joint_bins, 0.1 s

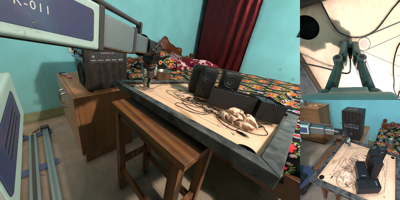R joints 66 81 132 79 15 -63 127, 397 -651 679, 34 -20 -92, -32 -94 9, 9. Torso joints 498. Base. Camera -200 -172 930, 69 -59 -41, -63 -78 7

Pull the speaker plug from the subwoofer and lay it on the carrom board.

128 127 128 128 128 129 128 1 128 128 128 128
